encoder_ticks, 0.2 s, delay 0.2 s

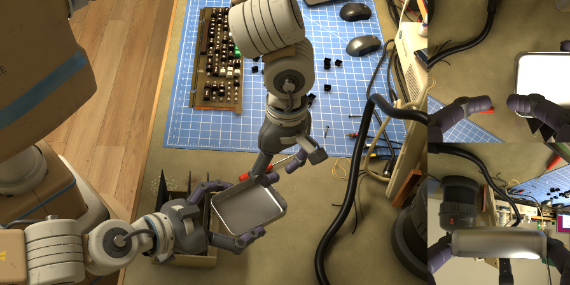R joints 76 -10 -83 52 -25 9 -23, 481 233 211, 17 90 -39, -98 19 0, 78, tips 0 -48 146, 0 47 147. L joints 123 30 -125 80 -72 25 -141, 487 323 228, 11 0 -99, -14 -99 -1, 15, tips 0 17 130, 0 -15 130. Torso joints 510. Camera 728 -42 868, -46 40 -79, 66 75 0
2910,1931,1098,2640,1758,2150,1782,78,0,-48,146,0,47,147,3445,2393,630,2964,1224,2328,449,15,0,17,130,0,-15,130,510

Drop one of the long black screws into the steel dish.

2909,1932,1095,2631,1759,2161,1777,63,0,-16,140,0,2,135,3502,2626,600,3131,1203,2195,477,15,0,17,130,0,-16,130,510
